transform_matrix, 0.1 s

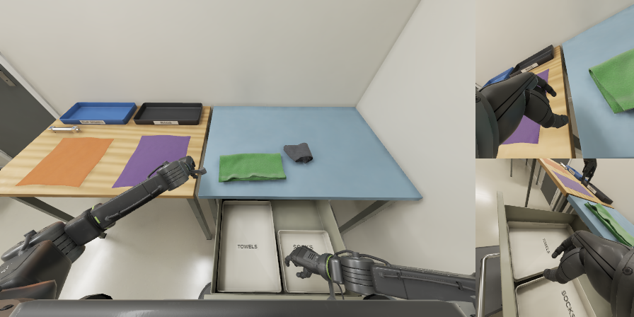R 206 -178 189, -18 15 -97, 72 70 -2, 15, tips 12 20 104, 13 59 105, 6 36 62, -8 34 55, -18 33 50. L 533 174 271, 19 -16 -97, -95 -30 -13, 28, tips 13 -12 105, 13 -67 105, 5 -36 63, -8 -34 56, -18 -33 50. Base. Head 0 50. Camera 129 -1 833, 64 0 -77, 0 -100 0
right matrix: -0.674 0.717 -0.178 0.206 0.700 0.697 0.153 -0.178 0.234 -0.022 -0.972 0.189; gripper: 0.015; thumb: 0.012 0.020 0.104; index: 0.013 0.059 0.105; middle: 0.006 0.036 0.062; ring: -0.008 0.034 0.055; little: -0.018 0.033 0.050
left matrix: 0.266 -0.946 0.187 0.533 -0.941 -0.297 -0.164 0.174 0.210 -0.132 -0.969 0.271; gripper: 0.028; thumb: 0.013 -0.012 0.105; index: 0.013 -0.067 0.105; middle: 0.005 -0.036 0.063; ring: -0.008 -0.034 0.056; little: -0.018 -0.033 0.050
base: 0.000 0.000 0.000
head: 0.001 0.874

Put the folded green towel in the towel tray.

right matrix: -0.722 0.653 -0.228 0.274 0.623 0.758 0.194 -0.171 0.300 -0.002 -0.954 0.195; thumb: 0.012 0.021 0.104; index: 0.013 0.058 0.105; middle: 0.006 0.037 0.063; ring: -0.008 0.033 0.056; little: -0.018 0.033 0.049
left matrix: 0.427 -0.880 0.207 0.544 -0.870 -0.462 -0.171 0.156 0.246 -0.107 -0.963 0.268; thumb: 0.013 -0.011 0.104; middle: 0.006 -0.036 0.063; ring: -0.008 -0.034 0.055; little: -0.018 -0.033 0.049
